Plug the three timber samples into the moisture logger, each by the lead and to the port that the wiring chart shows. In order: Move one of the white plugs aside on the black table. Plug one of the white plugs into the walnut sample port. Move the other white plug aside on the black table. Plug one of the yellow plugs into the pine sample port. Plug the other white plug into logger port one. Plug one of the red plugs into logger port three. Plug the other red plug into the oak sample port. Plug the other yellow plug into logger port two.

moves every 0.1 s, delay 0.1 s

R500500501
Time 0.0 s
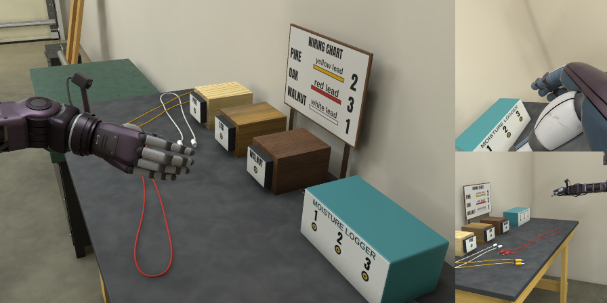C527 R483583408580538547555486418081t513490603i518589604m503590605r489590602l476588586e379561373

Rm500499500
Ri498500500m500484499r500491501l500498501
Ri496500500m500463488r500464495l502480506
Ri496500500m501452468r502446473l505455497
Ri497500500m502463463r502455456l506448474
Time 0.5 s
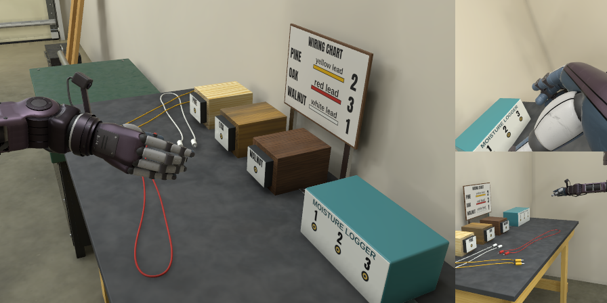C527 R483583408580538547555486418074t513490603i515589604m503563600r489567602l477577590e379561373

Rm502483472l504465460
Rr501496480
Rm500499494l500499486
Rm500500496r500500498l501500498
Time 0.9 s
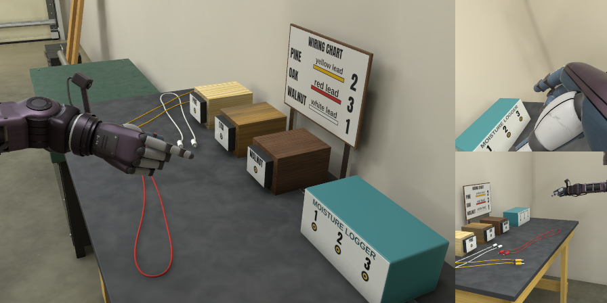C527 R483583408580538547555486418061t513489603i513589604m505537566r492533560l482532553e379561373

Rr500501496l500501498 B501501503
Rr500500498l501500499 B504502513
Rr500500498l500500499 B509505526
Rr500500499l500500499 B514507538
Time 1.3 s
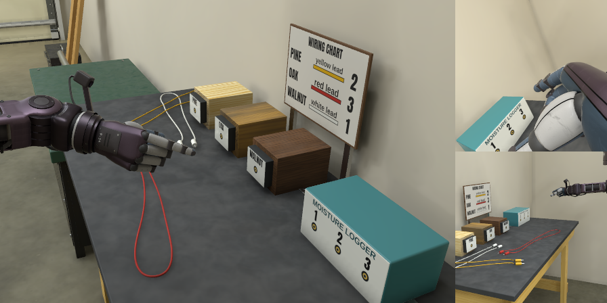C527 R484583412578538549557486419061t513489603i513589604m505537563r492533557l482532551e380561374

B518510549
B520512559
B523514567
B525515574
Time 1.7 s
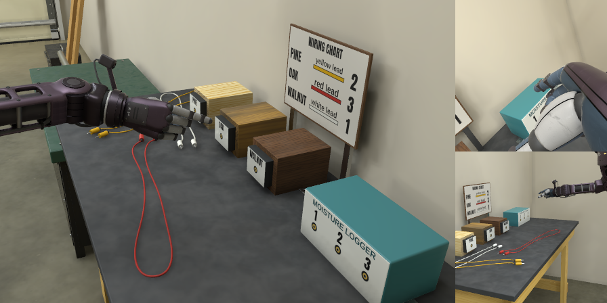C527 R488584444570538560569486429061t513489603i513589604m505537563r492533556l482532550e389561388

B526516576
B526516577
B526516577
B525515574
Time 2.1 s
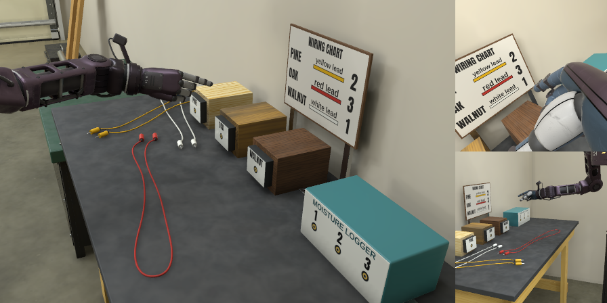C527 R484583490554538575583486447061t513489603i513589604m505537563r492533556l482533550e400561413

B524514569
B521513562
B518511552
B514508541
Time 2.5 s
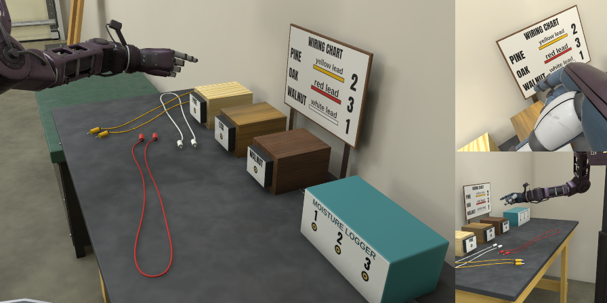C527 R472584529539538584592486464061t513489603i513589604m505537563r492533556l482533550e405561438

B510505530
B506503517
hold
hold
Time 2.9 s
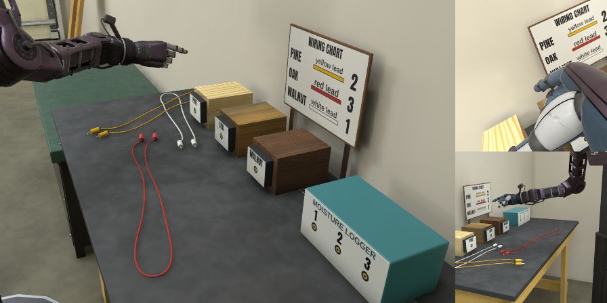C527 R465584543532538587595486471061t513489603i513589604m505537563r492533556l482533550e406561450

hold
R498499500
hold
hold
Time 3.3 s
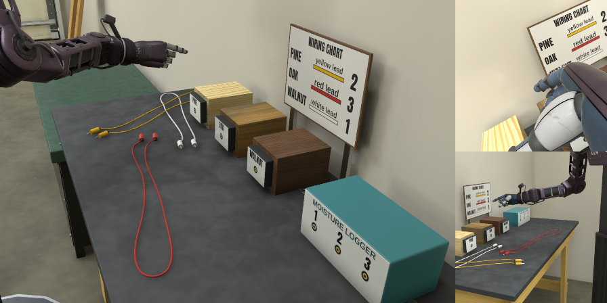C527 R465583542532538587595486471061t513489603i513589604m505537563r492533556l482533550e406561450

hold
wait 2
R499503501e501503500
R499509501e501509500
R499516501e500516500
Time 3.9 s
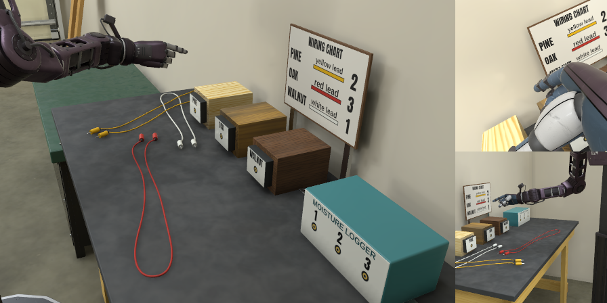C527 R465584542532538587595486471061t513489603i513589604m505537563r492533556l482533550e406561450

R499522501e499521501
R499527501e498524502
R499526501e498524501
R499523501e500523500
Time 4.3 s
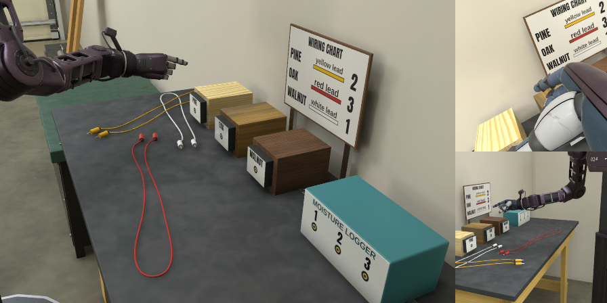C527 R465593542532538587595486471061t513489603i513589604m505537563r492533556l482533550e405569450

R499521501e501522500
R499521501e501521500
R499521501e500521500
R499521501e501521500
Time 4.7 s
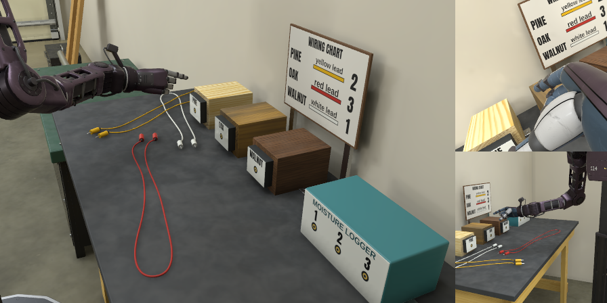C527 R465602542532538587595486471061t513489603i513589604m505537563r492533556l482533550e405578450

R499521500e501522500
R499521500e501522499
R499522500e501522500
R499522501e501522500
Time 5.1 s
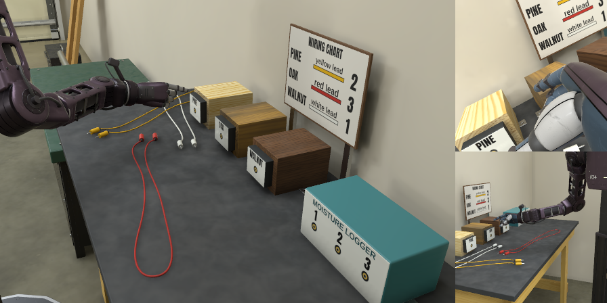C527 R465611542532538587595486471061t513489603i513589604m505537563r492533556l482533550e405587450

R499518501e502521499
R499511501e503516498
hold
hold
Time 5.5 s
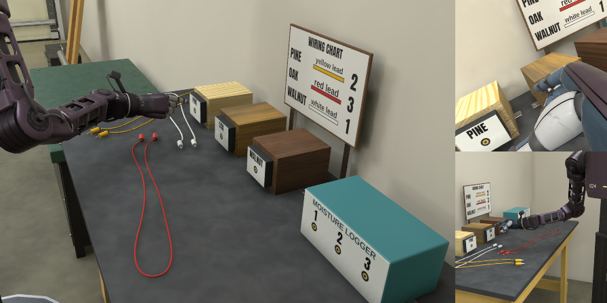C527 R465618542532538587595486471061t513489603i513589604m505537563r492533556l482533550e406595450

hold
hold
hold
Re505497499
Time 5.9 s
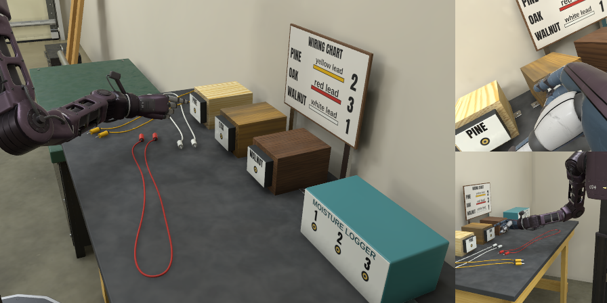C527 R465618542532538587595486471061t513489603i513589604m505537563r492533556l482533550e406596449

Re521488497
Re535478496
Re543472499
R500500501e544470504
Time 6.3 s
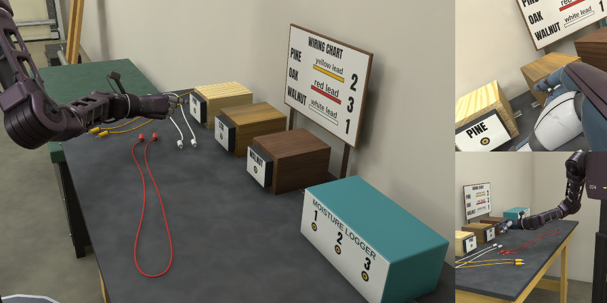C527 R465618542532538587595486471061t513489603i513589604m505537563r492533556l482533550e413591448

Re544469509
Re542468514
Re539468518
Re536469523
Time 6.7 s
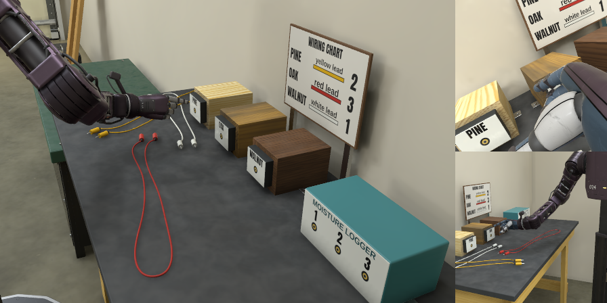C527 R465618542532538587595486471061t513489603i513589604m505537563r492533556l482533550e431579451

R499500501e533470527
Rt500501500i500499500e529471530
R500500502498497499500t500508501i499491500
R502499502497491497500t500511497i500488495
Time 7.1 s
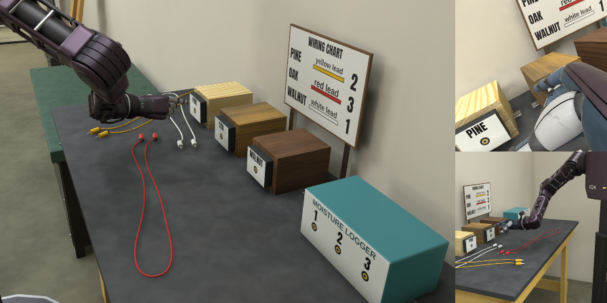C527 R465618542532538587595486471059t513490603i513588604m505537563r492533556l482533550e444567462

R504499502496485494500t500514491i500484488
R506498503495479492500t500513487i500488488
R506499504494476490500t500511489i500490492
R506500505494474489500t501511494i501490497
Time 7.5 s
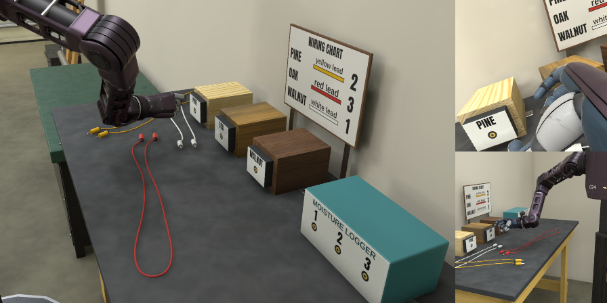C527 R467618543515541590597476495033t513507595i513569593m505537563r492533556l482533550e449558465

R505502500491476491500t501511497i501491499e512472520
R504505494485480494500t501505499i501495499e514465532
R501508488480489499500t500502500i501496500
R497511484476499503500i500498500e509459560
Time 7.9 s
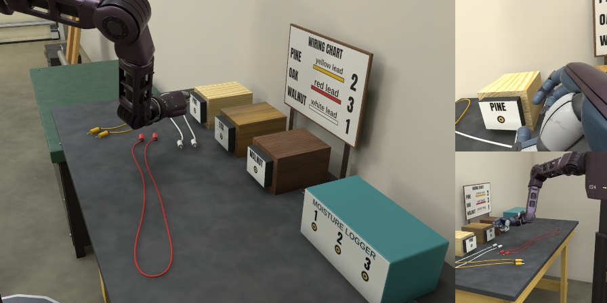C527 R469620542492555583590468529018t514517590i514560591m505537563r492533556l482533550e454546473

R493512482474507507500t500501500e503465560
R493511480474512508500t500504500
R493512480476512509500t500502499i500498499m500500499e496478528
R495514482479510509500t500505498i501494498m500500498r500500498l500501498e498485510
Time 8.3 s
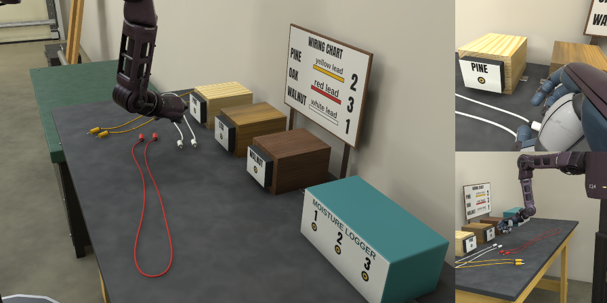C527 R467626534492579561595487529016t514519591i514558591m505537563r492533556l482533550e455531496

R496517487485506507500t500501500i500498500m500500499r500501500l500501500e501498492
R497521493492503504500t500504499i500496499m500500499r500500499l500500499e504513477
R498517497t500499501i499504501m500500501r500500501l500500501e503517476
R499508499498501500500e501510486
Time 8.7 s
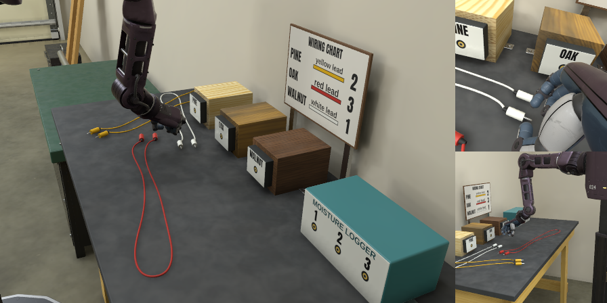C527 R466634529489588546597500523010t514522590i515554590m505537561r492534555l482533549e455530494

Re500502496
hold
hold
R499500500
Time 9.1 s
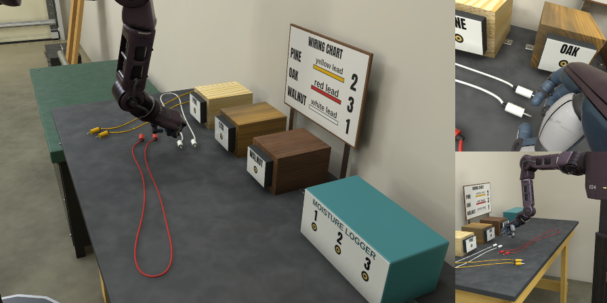C527 R465635529490589545598500522014t514521590i514558591m505537562r492534556l482533550e456533491

hold
R502504504
R507510510501499500500
R512516514
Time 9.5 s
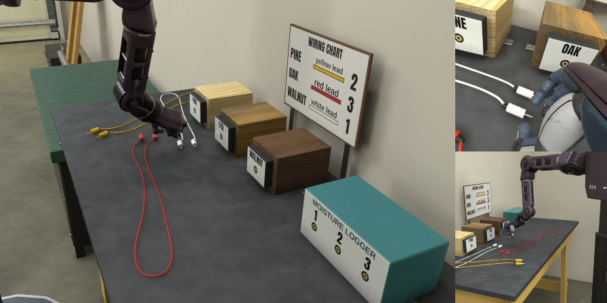C527 R466636530490588545598500522014t514521590i514558591m505537562r492534556l482533550e456533490

R514518516500498500500e494537462
R511517515e493536474
R506517513
R502516506
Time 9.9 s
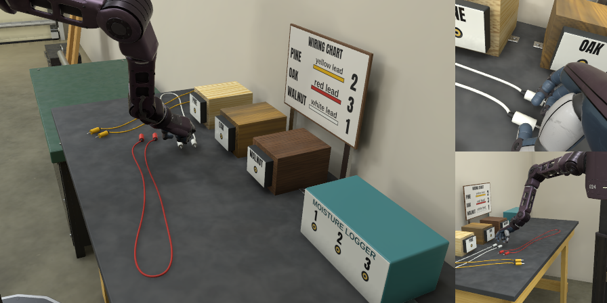C527 R471643536488588545597500524014t514521590i514558591m505537562r492534556l482533550e454546477

R498513502
R495510499
R493507498t500501500i500499500
R493505499t501505500i501495500
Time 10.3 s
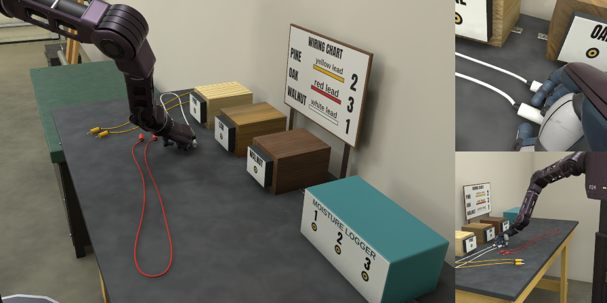C527 R471648536488588545597500524014t514521590i514558591m505537562r492534556l482533550e452555473

R495504500
Ri500501500
Rt500502500
hold
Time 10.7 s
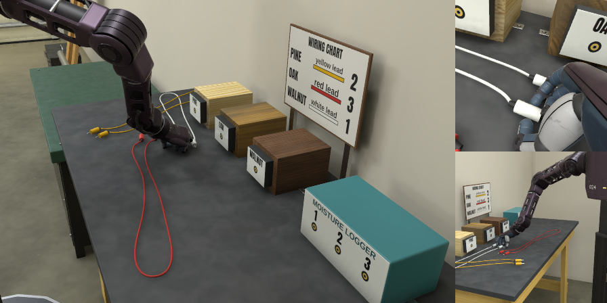C527 R469650536488588545597500524008t515525590i515556591m505537562r492534556l482533550e451557472

Rt499497500i500499500
Rt500500499i501495499m500500499r500500499l501500499
Rt500501499i501494499m500500497r500500497l501500498
Rt500503499
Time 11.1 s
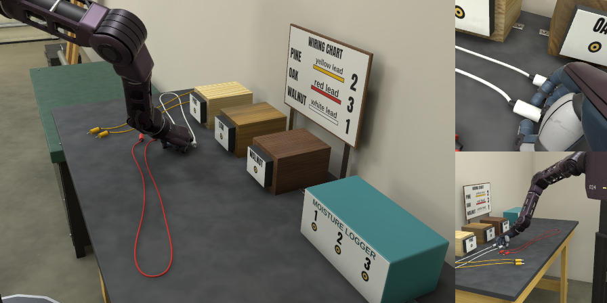C527 R470650536488588545597500524009t515525590i515555591m505537562r492534555l482533550e451557472

Rt500504499i500495499m500500497l500500498
R498499501t500502501i500497501m500500503r500500502l500500502
Rt500500501i500501501
Rt500500499i500499500m500500503l500500502
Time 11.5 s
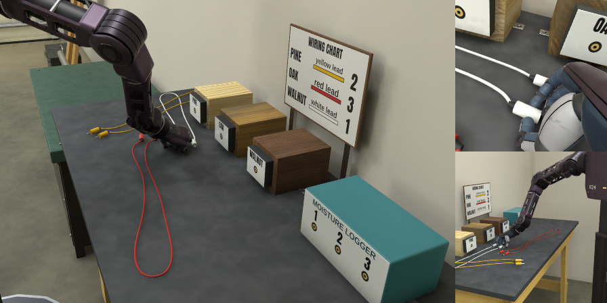C527 R469650536488588546597500524004t515527590i515551591m505537560r492533554l482533549e451557472

Rt501505497i501495497m500500498r500501498l500500498
Rt501508496i502491495r500500497
Rt501507497m500500497
Rt501508497i501492497m500500497r500500498l501500498
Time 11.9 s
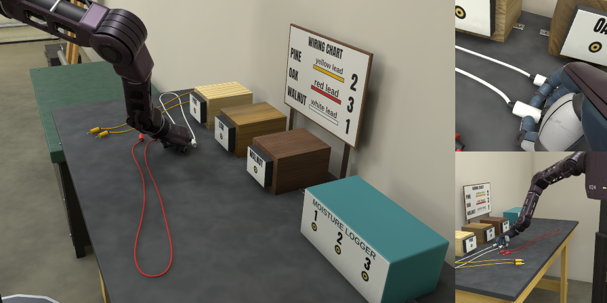C527 R469650536488588545597500524002t515528589i516550590m505537560r492534553l482533548e451557473

R499494500r500500498
R500487500501499500500m500500497r500500498l501500498
R501484499501497500500t501509497i502491496r500500498l500500498
R500486497500495500500
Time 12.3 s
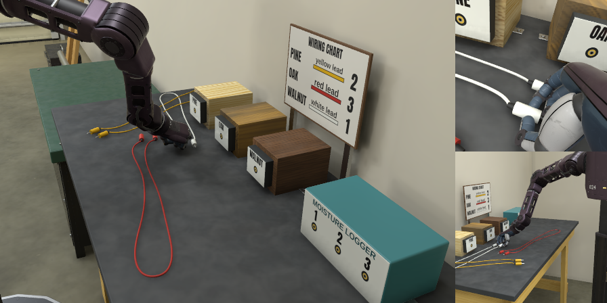C527 R470646536488588546597500525002t515529589i515550591m505537557r492534551l483533546e452554473

R500490493500490500500m500500498r500500498l500500498
R500495490500485500500
R501499487500482500500
R502500485500481499500m500501498r500501499l500501499e501492504
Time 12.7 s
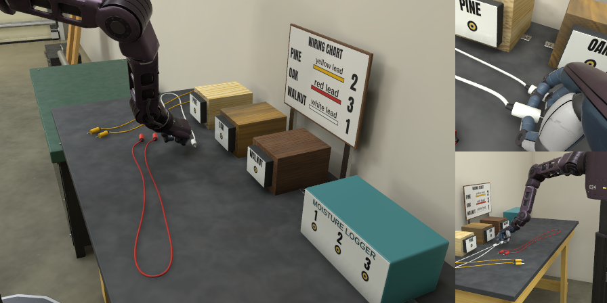C527 R470643533481588544592500540002t514529590i517550591m505537554r492533549l482533544e454546476

R501499485500480499500e502493507
R501498486500480500500
R501500485499479500500
R501500485500479500500r499501499l500501500
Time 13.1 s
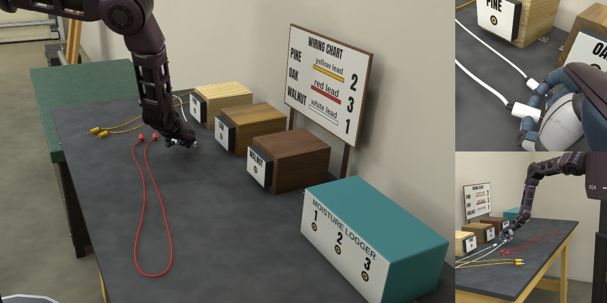C527 R471643526470588537577499564002t514529590i517550591m505538553r492534548l482534543e455543478

R500499485500480500500
R500499485500480500500
R500499486500479500500
R500499486500480500500
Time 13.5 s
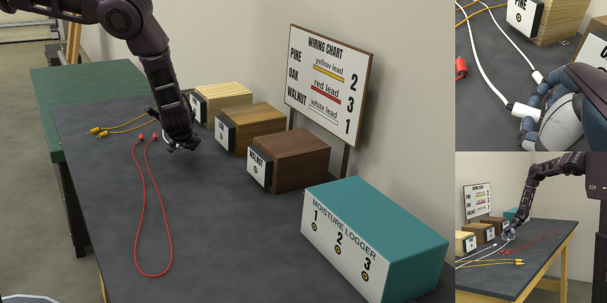C527 R471643520461588527555499583002t514529590i517550591m505538553r491535547l482535543e454545476

R500500487499482500500
R499501489499485500500t503509495r500501499
R499505492500489500500
R499510496500494500500
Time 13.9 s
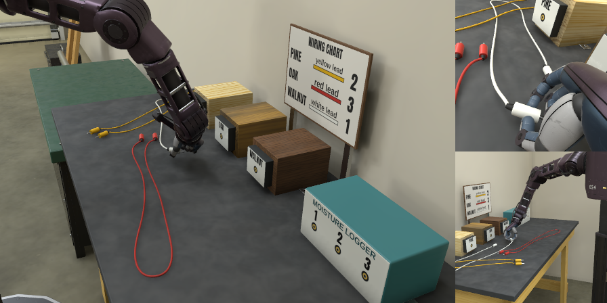C527 R472644515456588516534500594002t515529590i517550591m505538553r491536547l482535543e453549474

R499513498
R498513500500499500500t501507497i500492496
R498508501t500503499i500497499
R499503501t500499500i500501500
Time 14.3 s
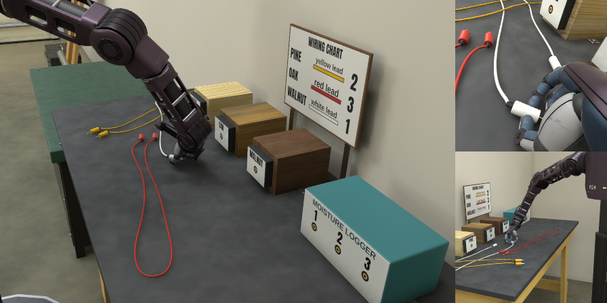C527 R472649514455588515531499595003t516529590i517550591m505538553r491536547l482535543e451556473

Rt500497500i501503500
Rt499495500i500505500
Rt499493501i499507500m500499504r500500501l500500502
Rt499495501i498505500m500499506r500498505l500498504
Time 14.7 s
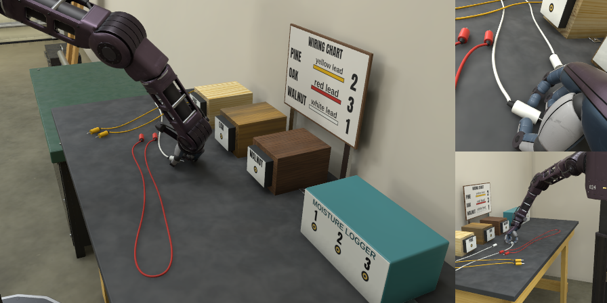C527 R472650514455588515531499595008t515525590i517554592m505538553r491536547l482535543e451558473

Ri498503500m500499507r500499504l500499503
Rm500500505r500498506l501498504
Rt499500500i499500500m500500504l501499503
Rr500499504
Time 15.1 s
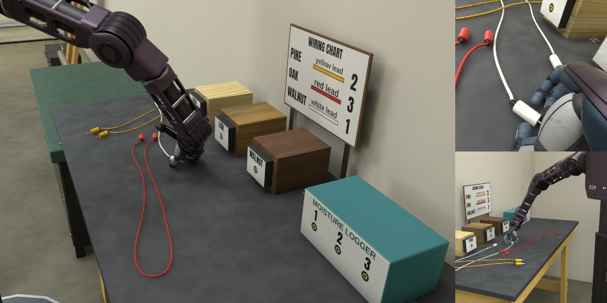C527 R472650514455588515531499595014t515521591i515558592m505536560r492534552l482533547e451558473

hold
Rl500500501
hold
R498494500
R499483500
R500473501500502500500
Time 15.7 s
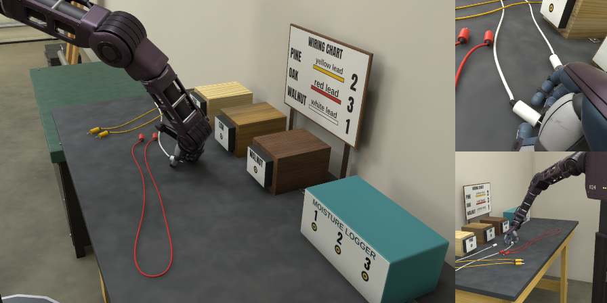C527 R472649514455588515531499595014t514521591i514558592m505536562r492533555l482533550e451557473

R499471501501505501500
R500477502503511502500
R502486503504518502500
R505493503505524502500
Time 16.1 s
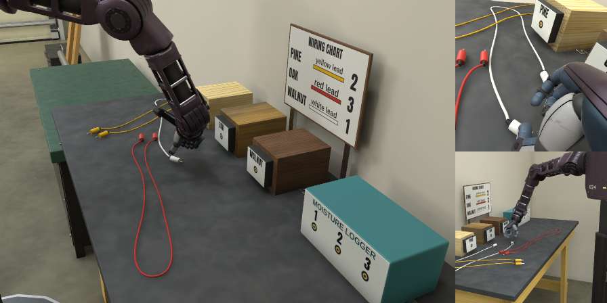C527 R472639514456587520538498593014t514521591i514558592m505536562r492533555l482533550e455544477

R506496502506527501500
R506497502507528501500
R506497502506529500500
R505496503506529500500
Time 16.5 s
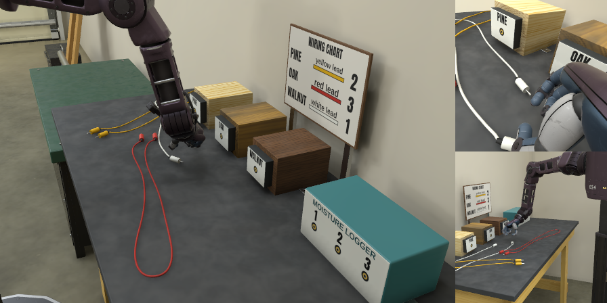C527 R475637516465584541568493573013t514521591i514558592m505536562r492533555l482533550e455541479

R505496503506528499500
R506496503506528498500
R506497503506529497500
R506497504506529497500
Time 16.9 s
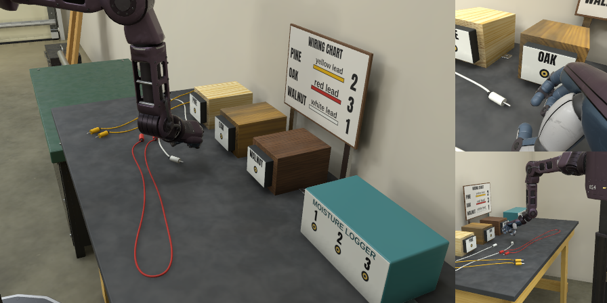C527 R478635517486580558591487540013t514521591i514558592m505536562r492533555l482533550e455540480

R505497504505529497500
R504497503504528497500e497510495
R503497504503528497500
R502498504503526497500
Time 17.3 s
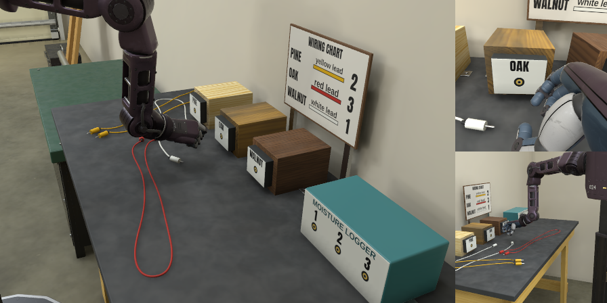C527 R482634519514576564598481500013t514521591i514558592m505536562r492533555l482533550e455542478

R500499502501519498500
R496502504501513499500e495517486
R497501503501511499500e490522470
R501498500501511499500e485527462
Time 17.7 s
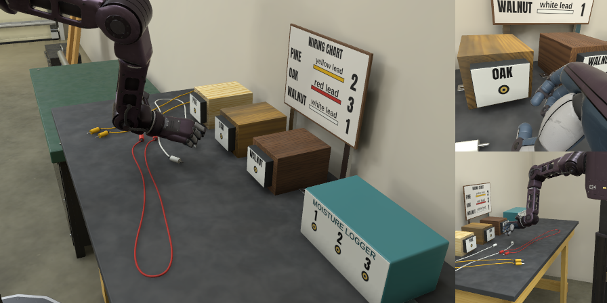C527 R483634520534573559594479472013t514521591i514558592m505536562r492533555l482533550e454548475

R503495499501512498500e479532461
R501496501501518498500e467552462
R499497504501524498500e456568473
R498498505501524499500e438582486
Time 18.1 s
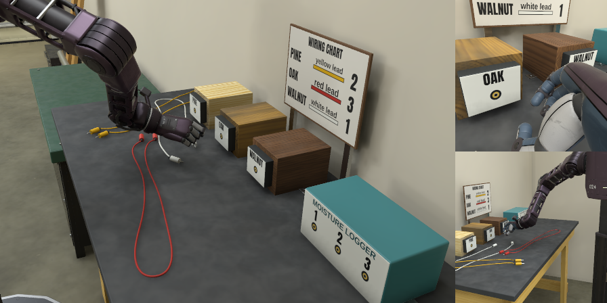C527 R484633520546572552586478454013t514521591i514558592m505536562r492533555l482533550e445562460

R498498505501521500500e425585504
R497500501500521500500e419579525
R495499501500523500500e420567553
R493500503501526501500e428550575
